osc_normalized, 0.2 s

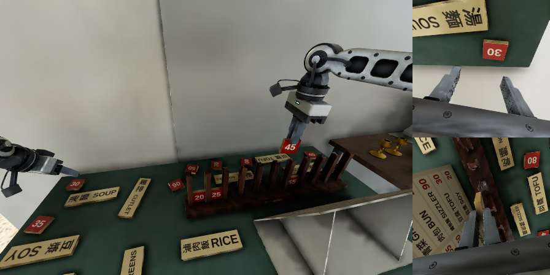R 464 -351 259, 2 4 -100, 98 -18 1, 9. L 654 388 95, 50 -21 -84, 36 93 -2, 66. Base. Camera 128 -19 500, 84 -18 -51, -21 -98 0

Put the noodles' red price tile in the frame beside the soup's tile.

[0.051, -0.053, -0.131, -0.051, 0.020, 0.175, 1.00, 0.069, 0.079, -0.203, -0.004, -0.058, 0.209, -0.20, 0.000, 0.000, 0.000]
